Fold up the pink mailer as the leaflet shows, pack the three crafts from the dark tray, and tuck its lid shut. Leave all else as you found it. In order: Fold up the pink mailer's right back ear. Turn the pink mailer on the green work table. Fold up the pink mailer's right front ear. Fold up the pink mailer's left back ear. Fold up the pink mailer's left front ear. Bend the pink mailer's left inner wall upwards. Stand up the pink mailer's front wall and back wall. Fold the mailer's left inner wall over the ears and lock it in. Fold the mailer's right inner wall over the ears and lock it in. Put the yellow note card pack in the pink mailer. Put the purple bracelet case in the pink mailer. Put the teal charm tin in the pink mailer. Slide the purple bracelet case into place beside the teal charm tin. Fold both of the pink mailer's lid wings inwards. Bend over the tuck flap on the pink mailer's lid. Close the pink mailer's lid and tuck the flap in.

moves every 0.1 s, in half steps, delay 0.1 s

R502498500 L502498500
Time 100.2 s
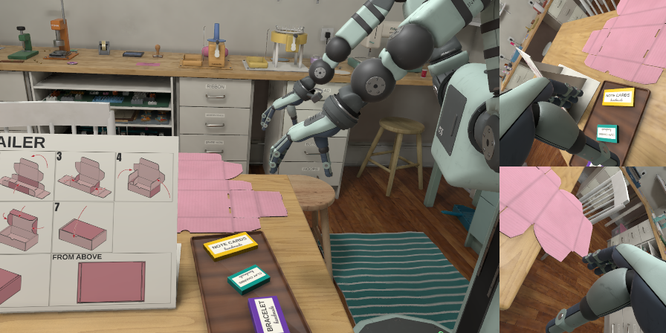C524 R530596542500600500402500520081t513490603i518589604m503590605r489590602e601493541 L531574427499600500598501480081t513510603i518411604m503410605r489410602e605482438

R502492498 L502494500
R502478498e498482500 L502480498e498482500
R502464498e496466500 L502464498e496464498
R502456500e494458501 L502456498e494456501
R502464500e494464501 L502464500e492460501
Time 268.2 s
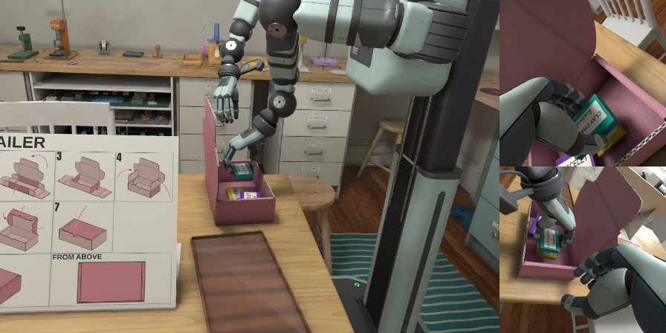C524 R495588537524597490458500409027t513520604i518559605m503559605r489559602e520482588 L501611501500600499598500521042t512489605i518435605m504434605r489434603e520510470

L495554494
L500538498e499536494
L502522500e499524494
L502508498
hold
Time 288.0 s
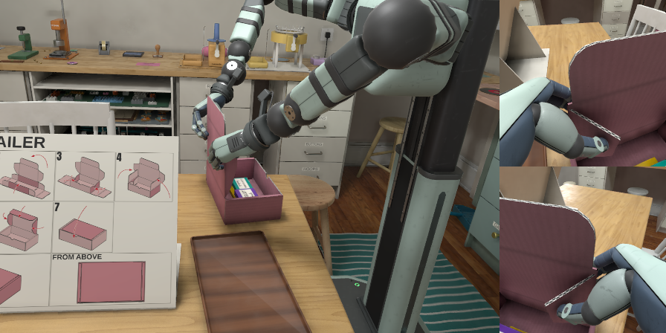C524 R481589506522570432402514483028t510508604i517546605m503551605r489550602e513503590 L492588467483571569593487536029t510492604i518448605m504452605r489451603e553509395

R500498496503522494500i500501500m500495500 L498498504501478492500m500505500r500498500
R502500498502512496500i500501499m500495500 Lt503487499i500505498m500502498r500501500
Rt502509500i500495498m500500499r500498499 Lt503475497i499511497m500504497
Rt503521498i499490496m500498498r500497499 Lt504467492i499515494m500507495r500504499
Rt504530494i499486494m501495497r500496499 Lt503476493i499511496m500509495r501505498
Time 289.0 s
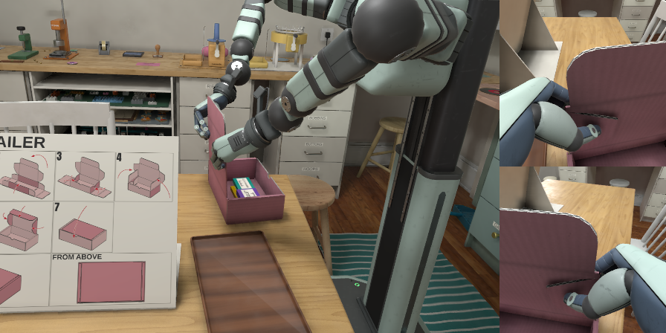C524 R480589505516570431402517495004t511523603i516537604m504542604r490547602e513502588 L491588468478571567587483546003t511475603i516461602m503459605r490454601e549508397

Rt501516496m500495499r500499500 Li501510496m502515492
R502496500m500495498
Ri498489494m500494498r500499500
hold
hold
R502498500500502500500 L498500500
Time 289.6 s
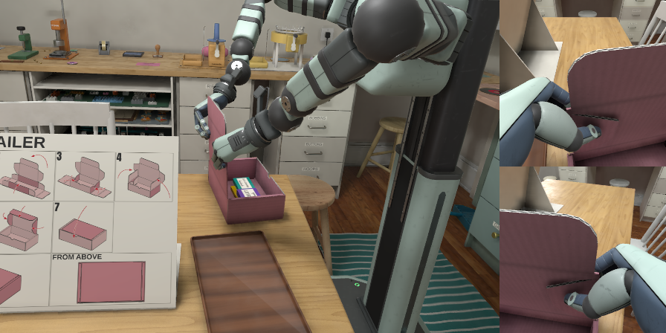C524 R480589505516571431402517495003t510523604i518536603m503541605r490546602e513501588 L491588468478571567587483546002t511476604i516463603m503460606r490456601e549508397

R498498500500504500500 L492500501500502500500
R494498501500506500500t502516495i498490495m501493496r500498500 L484500499500504500500t502476491i500509495m502514491r501502500e496504502
R490498501500508500500t502518495 L480500498500506500500
R490498501500508500500t503520493i498488493m502492495r500498499 L478500498500508500500
R490498499500508500500t503519494i498488494r500498499 L478500500500508500500
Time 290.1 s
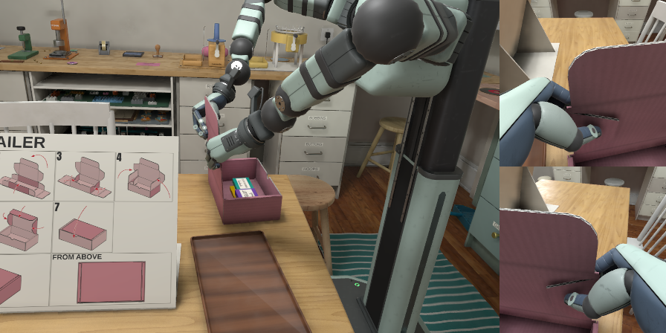C524 R479589505513571430402518500003t510523604i517536603m502540605r489545602e513501587 L487588467481571568589483543002t511476604i518463603m503460606r490456601e549509397

R492498501500506500500t503518494i498489494 L482500500500506500500
R496498500500504500500t503520493i498488493 L488500501500504500500
Rt503519494i498489494
Rt502516495i498491495m501493496
Rt503519494i498489494m501492495
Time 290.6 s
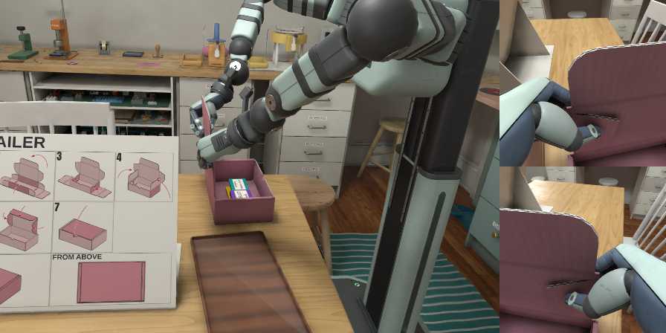C524 R477589505510571430402518503003t510523604i518536603m503540604r489545601e512501586 L484588467484571569591483539002t511476604i518463603m504460606r490456601e548508398

Rt503522492i498488493m501491494
Rt502517495i498490495m501493496 L502500502500500500500t501482494i498507496m501511493
R500498500500492500500t501506499i500497499m499497499r500499500 L502500500500506498500t500494499i499502499m500504498r500501500
R500498500500484498500t500499500i501500500m498501500r500501500 L502500500500512498500t500501500i501500500m500499500r500499500
R502498502498478500500i500501500m498501500 L502500500500518502500i501499500
R505500506498476504500t500499500m499501500r500502500 L504500500500520504500m500499500r500498500
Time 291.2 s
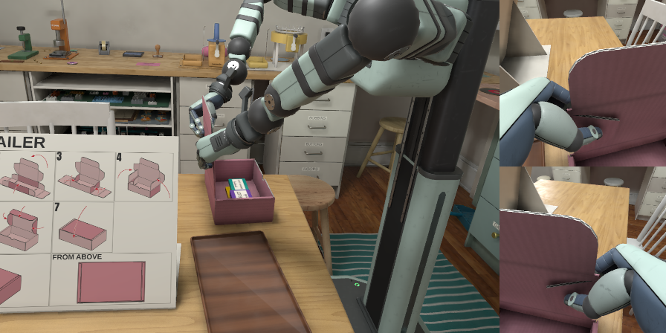C524 R477589505515571431402518498004t510522604i518537604m504540605r489545602e512501587 L484588467488571570592482535004t511478604i518463603m503460606r490456601e548508398

R507500507499476506500i500502501m500502500r500502500 L508498499501522506500t500500499i500499500m500499500r500498500
R507500509498476504500t500499499i500504501m500504500r500503500 L510498499501524506500t500501500i500497500m500497500r500496500
R509498509496476502500t501497499i500509499m500509500r500507500 L510498499500526504500t501504500i501489501m500491501r500492500
R509498509496474502500t503494500i500519500m500511500r500510500 L510498499500526504500t501506500i500484501m500484498r500489501
R507498509498474504500t504491500i500526497m500512500r500511501 L510498499502526504500t502509500i499478500m501483498r499488501
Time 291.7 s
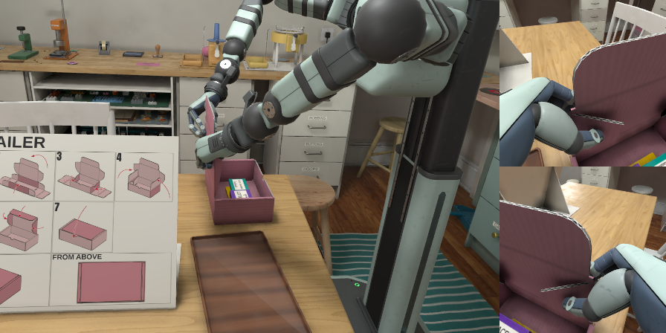C524 R478589506527570434404515476014t510517604i518542605m503545604r489549601e513502589 L486588466500570571598486514014t511483604i519456604m503455607r490451601e550508397

R505498510498474504500t504489500i499524498m500513501r500512501 L510498499500526502500t502511500i498484501m500485499r499490501
R507498509498472502500t503490500i499510501m500511501 L510498499500528502500t502509500i498492501m500492500r499492500
R507500513498474502500t501495500i500500502 L510498495500526504500t501503500i499498501
R507500530492496505500t499501501 L514500481505504508500t500498500
R506500544488518505500t499504501 L521500464509482509500t500496500
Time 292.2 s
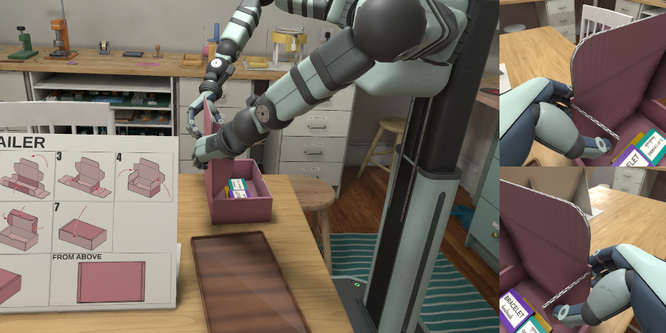C524 R480589509541570441413512453049t514504604i517567605m503563605r489564602e513503590 L488588466515570570599489490046t513495604i518436605m503436605r489436602e550508397

R506498548490518503500t499505500 L523498460509482507500
R500498544 L517498460t500497500
R494498545t500503500 L510500457t499497500
R490500545t500503500 L506500455t499497500
R495500531t500503500 L505498469t500497500
